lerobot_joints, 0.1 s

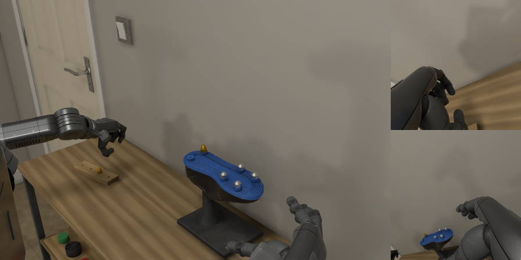R joints 38 38 -15 109 -77 53 -146, 461 -98 357, -21 95 -22, 93 27 25, 96, tips 15 -12 123, 21 106 124, 4 106 125, -13 107 122, -28 104 102. L joints 118 126 -117 117 29 -53 52, 282 660 147, 18 29 -94, -69 -64 -33, 16, tips 17 -26 106, 17 -69 108, 6 -43 74, -9 -40 66, -21 -39 59. Torso joints 300. Base. Camera 246 -622 785, 20 88 -43, 97 -24 -6
{"right_j1.pos": 38.2, "right_j2.pos": 38.0, "right_j3.pos": -14.6, "right_j4.pos": 108.5, "right_j5.pos": -76.6, "right_j6.pos": 52.9, "right_j7.pos": -145.9, "right_grip.pos": 100, "right_thumb_x.pos": 15.0, "right_thumb_y.pos": -12.0, "right_thumb_z.pos": 123.1, "right_index_x.pos": 21.1, "right_index_y.pos": 105.7, "right_index_z.pos": 124.2, "right_middle_x.pos": 4.0, "right_middle_y.pos": 106.3, "right_middle_z.pos": 125.3, "right_ring_x.pos": -12.5, "right_ring_y.pos": 106.7, "right_ring_z.pos": 121.6, "right_little_x.pos": -28.1, "right_little_y.pos": 104.4, "right_little_z.pos": 102.2, "left_j1.pos": 117.8, "left_j2.pos": 125.7, "left_j3.pos": -117.2, "left_j4.pos": 117.2, "left_j5.pos": 29.2, "left_j6.pos": -53.2, "left_j7.pos": 51.8, "left_grip.pos": 16, "left_thumb_x.pos": 17.3, "left_thumb_y.pos": -25.6, "left_thumb_z.pos": 106.2, "left_index_x.pos": 17.2, "left_index_y.pos": -69.0, "left_index_z.pos": 108.1, "left_middle_x.pos": 6.0, "left_middle_y.pos": -43.5, "left_middle_z.pos": 73.9, "left_ring_x.pos": -9.5, "left_ring_y.pos": -40.3, "left_ring_z.pos": 65.9, "left_little_x.pos": -21.4, "left_little_y.pos": -39.1, "left_little_z.pos": 59.2, "t1.pos": 299.7, "forward.pos": 0.0, "left.pos": 0.0, "turn_left.pos": 0.0}

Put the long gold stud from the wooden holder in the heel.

{"right_j1.pos": 38.2, "right_j2.pos": 37.9, "right_j3.pos": -14.6, "right_j4.pos": 108.5, "right_j5.pos": -76.6, "right_j6.pos": 52.9, "right_j7.pos": -145.9, "right_grip.pos": 100, "right_thumb_x.pos": 14.9, "right_thumb_y.pos": -12.0, "right_thumb_z.pos": 123.1, "right_index_x.pos": 21.1, "right_index_y.pos": 105.6, "right_index_z.pos": 124.3, "right_middle_x.pos": 3.9, "right_middle_y.pos": 106.3, "right_middle_z.pos": 125.3, "right_ring_x.pos": -12.6, "right_ring_y.pos": 106.7, "right_ring_z.pos": 121.6, "right_little_x.pos": -28.1, "right_little_y.pos": 104.3, "right_little_z.pos": 102.2, "left_j1.pos": 119.4, "left_j2.pos": 122.9, "left_j3.pos": -118.6, "left_j4.pos": 106.9, "left_j5.pos": 37.0, "left_j6.pos": -57.9, "left_j7.pos": 54.0, "left_grip.pos": 17, "left_thumb_x.pos": 17.3, "left_thumb_y.pos": -25.7, "left_thumb_z.pos": 106.2, "left_index_x.pos": 17.1, "left_index_y.pos": -69.0, "left_index_z.pos": 108.1, "left_middle_x.pos": 5.8, "left_middle_y.pos": -43.6, "left_middle_z.pos": 73.8, "left_ring_x.pos": -9.5, "left_ring_y.pos": -40.3, "left_ring_z.pos": 66.0, "left_little_x.pos": -21.0, "left_little_y.pos": -38.3, "left_little_z.pos": 58.6, "t1.pos": 299.8, "forward.pos": 0.1, "left.pos": 0.0, "turn_left.pos": 0.0}
